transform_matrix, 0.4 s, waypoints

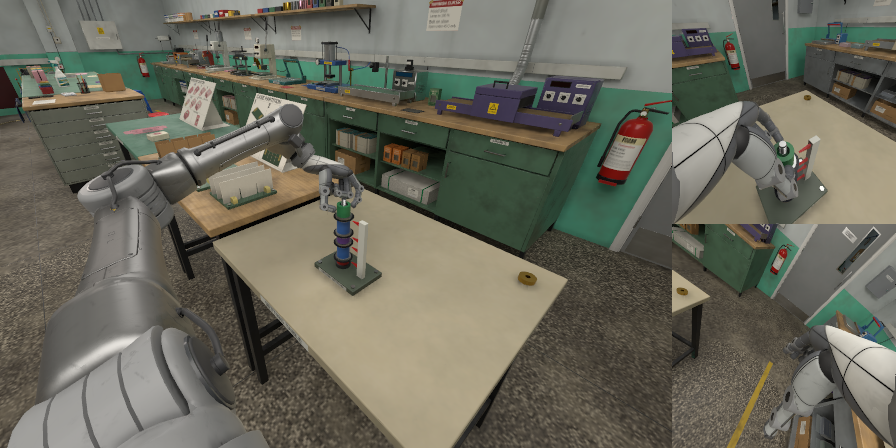R 577 -310 1108, 0 0 -100, 100 0 0, 104, tips 9 -10 133, 25 112 135, 7 113 135, -11 113 131. L 554 542 951, -14 -51 -85, -97 26 0, 24, tips 15 -23 122, 17 -78 123, 7 -48 69, -11 -46 62. Base. Head 49 32. Camera 113 69 1310, 56 64 -53, 75 -66 0
right matrix: 0.000 1.000 -0.003 0.577 1.000 0.000 0.000 -0.310 0.000 -0.003 -1.000 1.108; gripper: 0.104; thumb: 0.009 -0.010 0.133; index: 0.025 0.112 0.135; middle: 0.007 0.113 0.135; ring: -0.011 0.113 0.131
left matrix: -0.218 -0.966 -0.139 0.554 -0.819 0.259 -0.513 0.542 0.531 0.002 -0.847 0.951; gripper: 0.024; thumb: 0.015 -0.023 0.122; index: 0.017 -0.078 0.123; middle: 0.007 -0.048 0.069; ring: -0.011 -0.046 0.062
base: 0.000 0.000 0.000
head: 0.852 0.553

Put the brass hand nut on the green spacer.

right matrix: 0.000 1.000 -0.001 0.578 1.000 0.000 0.001 -0.310 0.001 -0.001 -1.000 1.107
left matrix: -0.217 -0.966 -0.138 0.559 -0.820 0.258 -0.512 0.556 0.530 0.002 -0.848 0.965; gripper: 0.032; thumb: 0.013 -0.016 0.125; index: 0.016 -0.086 0.126; middle: 0.007 -0.048 0.078; ring: -0.011 -0.043 0.070
head: 0.849 0.554
